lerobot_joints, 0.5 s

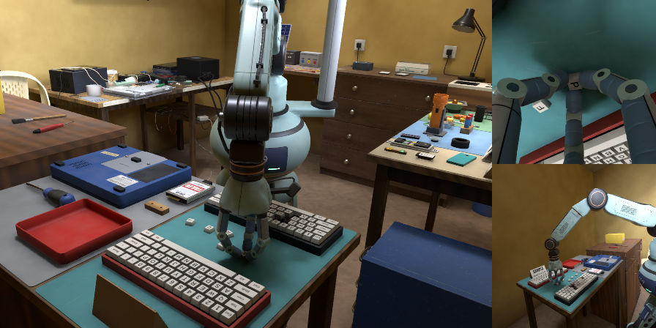R joints 8 50 77 2 46 9, 583 -81 839, 0 0 -100, 95 -31 0, 13, tips 0 -15 146, 12 7 146, -12 7 146. Torso joints 286. Base. Camera 1238 -121 1257, -93 5 -35, 5 100 3
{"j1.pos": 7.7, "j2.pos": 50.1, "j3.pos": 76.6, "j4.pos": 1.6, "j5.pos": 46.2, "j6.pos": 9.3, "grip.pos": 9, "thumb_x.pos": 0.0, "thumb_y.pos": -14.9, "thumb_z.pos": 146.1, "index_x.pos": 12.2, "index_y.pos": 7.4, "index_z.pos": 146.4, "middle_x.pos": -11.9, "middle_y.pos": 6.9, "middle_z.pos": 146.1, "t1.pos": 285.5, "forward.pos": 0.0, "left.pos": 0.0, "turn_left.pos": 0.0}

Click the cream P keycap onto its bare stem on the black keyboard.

{"j1.pos": 7.9, "j2.pos": 45.3, "j3.pos": 81.1, "j4.pos": 1.6, "j5.pos": 46.4, "j6.pos": 14.4, "grip.pos": 0, "thumb_x.pos": 0.0, "thumb_y.pos": -11.9, "thumb_z.pos": 144.8, "index_x.pos": 9.1, "index_y.pos": 4.4, "index_z.pos": 144.4, "middle_x.pos": -8.3, "middle_y.pos": 4.5, "middle_z.pos": 144.1, "t1.pos": 285.6, "forward.pos": -0.1, "left.pos": 0.0, "turn_left.pos": 0.0}
